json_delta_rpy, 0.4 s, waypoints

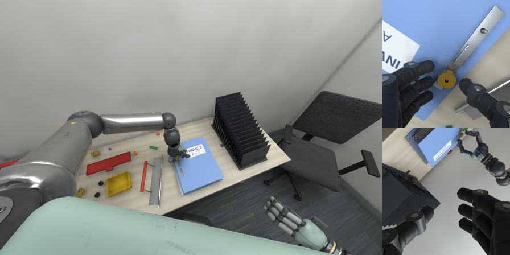R 272 -276 240, 68 69 -26, -41 65 64, 32, tips 0 -26 145, 23 23 147, 0 24 147, -23 24 146. L 469 158 86, 5 -2 -100, -87 49 -5, 33, tips 0 27 145, 23 -24 147, 0 -24 147, -23 -25 146. Base. Head 10 50. Camera 129 12 796, 63 11 -77, 17 -98 0

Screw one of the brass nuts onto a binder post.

{"right": {"position": {"x": -0.2, "y": 0.0, "z": 0.0}, "rotation": {"roll": -0.1, "pitch": 0.0, "yaw": 0.0}, "thumb": {"thumb_x": 0.0, "thumb_y": 0.3, "thumb_z": -0.1}, "index": {"index_x": 0.0, "index_y": -0.2, "index_z": -0.3}, "middle": {"middle_x": 0.0, "middle_y": -0.5, "middle_z": 0.4}, "ring": {"ring_x": 0.0, "ring_y": 0.1, "ring_z": -0.1}}, "left": {"position": {"x": 0.3, "y": 0.4, "z": -7.4}, "rotation": {"roll": 0.0, "pitch": 0.0, "yaw": -0.1}, "grip": 0.06, "thumb": {"thumb_x": 0.0, "thumb_y": -7.3, "thumb_z": 0.0}, "index": {"index_x": 0.0, "index_y": 7.6, "index_z": 0.0}, "middle": {"middle_x": 0.0, "middle_y": 7.6, "middle_z": 0.0}, "ring": {"ring_x": 0.0, "ring_y": 7.5, "ring_z": 0.0}}, "base": {"forward": 0.0, "left": -0.1, "turn_left": 0.0}}
